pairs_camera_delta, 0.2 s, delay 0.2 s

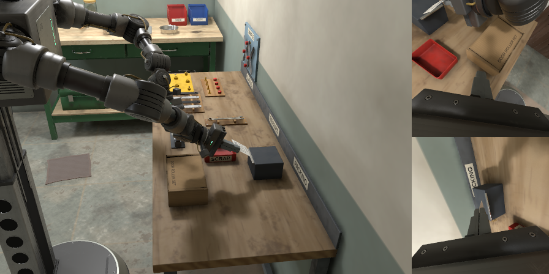R 111 43 1408, 89 33 32, -45 79 42, 0. L -115 -24 1492, 33 94 -7, -85 27 -46, 0. Base. Camera 1742, 1 -86 -52

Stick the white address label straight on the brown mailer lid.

R: position x=-63 y=+17 z=-33 rotation rx=-0.9 ry=-4.1 rz=+6.7 | L: position x=+0 y=+0 z=+0 grip=+1 | base forward=+0 left=+0 turn_left=+0.0
